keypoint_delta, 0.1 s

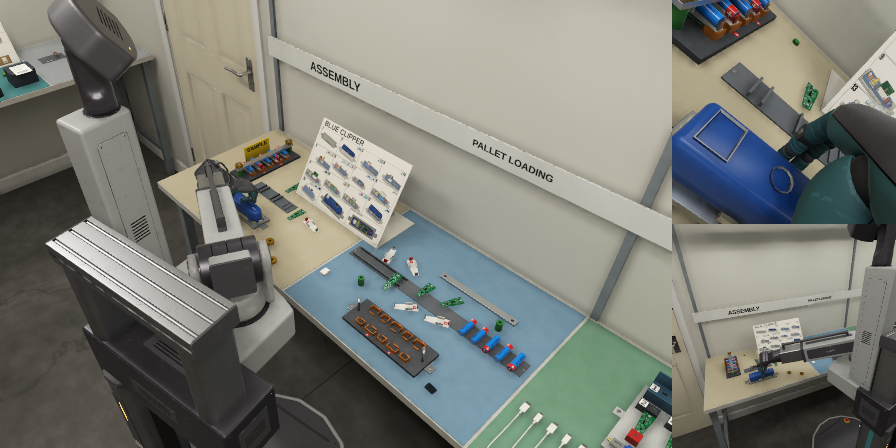R -337 1206 1540, 4 100 1, 74 -4 68, 63, tips 15 8 122, 24 86 123, 7 86 123, -8 31 78, -18 32 70. Base. Camera 2065, -1 65 76, 100 1 0

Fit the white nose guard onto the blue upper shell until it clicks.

R500487499496500498503499504t500500500i500500500m500500500r500500500l501500500 B500500500
